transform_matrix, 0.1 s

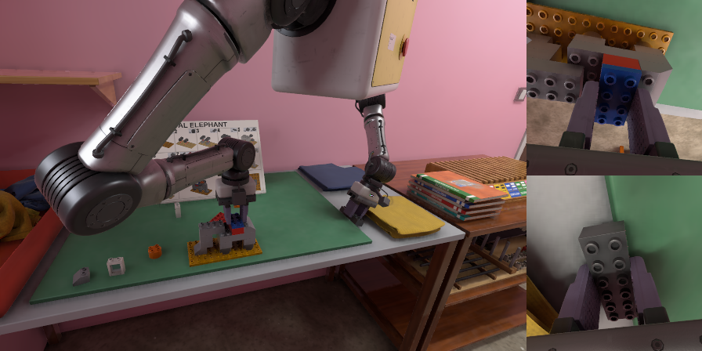R -19 -258 26, 26 34 -90, 56 71 43, 31. L 198 114 114, 0 0 -100, -61 -79 0, 31. Base. Camera -194 586 486, 51 -77 -38, -83 -56 4
right matrix: -0.785 0.562 0.261 -0.019 0.620 0.707 0.340 -0.258 0.007 0.429 -0.903 0.026; gripper: 0.031
left matrix: 0.793 -0.609 0.001 0.198 -0.609 -0.793 0.000 0.114 0.001 -0.001 -1.000 0.114; gripper: 0.031
base: 0.000 0.000 0.000

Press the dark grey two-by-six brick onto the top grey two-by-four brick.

right matrix: -0.785 0.562 0.261 -0.019 0.620 0.707 0.340 -0.258 0.007 0.428 -0.904 0.026; gripper: 0.000
left matrix: 0.794 -0.608 0.002 0.197 -0.608 -0.794 0.001 0.114 0.001 -0.002 -1.000 0.112; gripper: 0.040
